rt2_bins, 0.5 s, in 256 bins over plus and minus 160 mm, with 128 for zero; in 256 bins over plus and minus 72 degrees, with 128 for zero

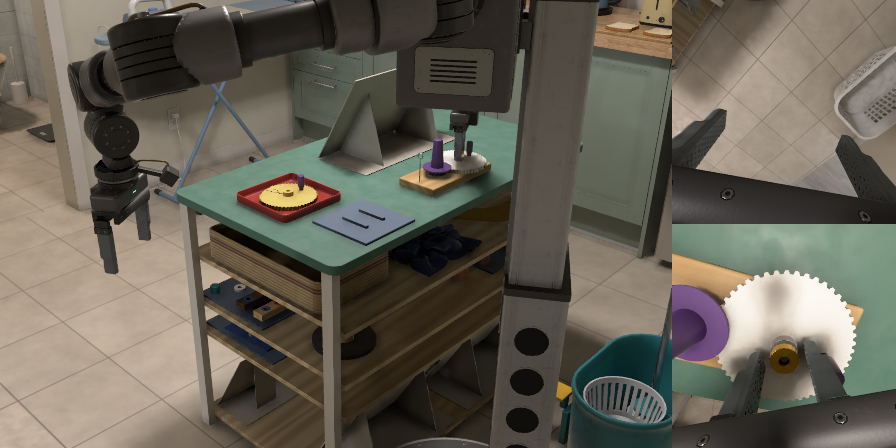R 94 -721 70, 0 0 -100, -6 -100 0, 40. L 558 299 234, 0 0 -100, 0 100 0, 110. Base. Camera -56 1351 846, 21 -87 -44, -97 -23 -1

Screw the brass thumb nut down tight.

0 128 127 129 128 128 209 161 128 128 128 128 128 128 0 128 128 128
